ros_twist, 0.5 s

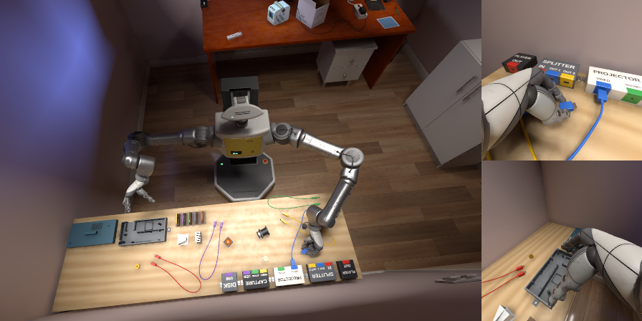R 465 -540 244, 55 15 -82, 25 -97 0, 104, tips 9 -10 133, 25 112 135, 6 113 135, -11 113 131. L 706 307 17, 32 -48 -82, -80 -60 4, 6, tips 16 -35 134, 19 -66 136, 7 -47 74, -11 -43 66. Base. Camera 796 -13 1335, -45 -1 -89, 5 100 -3

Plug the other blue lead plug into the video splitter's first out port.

right_twist: {linear: {x: 0.000, y: 0.000, z: 0.000}, angular: {x: 0.00, y: 0.00, z: 0.00}}
right_gripper: {position: 0.104}
right_thumb: {thumb_x: 0.000, thumb_y: 0.000, thumb_z: 0.000}
right_index: {index_x: 0.000, index_y: 0.000, index_z: 0.000}
right_middle: {middle_x: 0.000, middle_y: 0.000, middle_z: 0.000}
right_ring: {ring_x: 0.000, ring_y: 0.000, ring_z: 0.000}
left_twist: {linear: {x: -0.001, y: 0.007, z: 0.069}, angular: {x: 0.00, y: 0.00, z: 0.34}}
left_gripper: {position: 0.000}
left_thumb: {thumb_x: 0.000, thumb_y: 0.016, thumb_z: 0.006}
left_index: {index_x: -0.004, index_y: -0.016, index_z: 0.006}
left_middle: {middle_x: 0.000, middle_y: 0.000, middle_z: -0.006}
left_ring: {ring_x: 0.000, ring_y: -0.004, ring_z: -0.009}
cmd_vel: {linear: {x: 0.000, y: 0.000}, angular: {z: 0.000}}
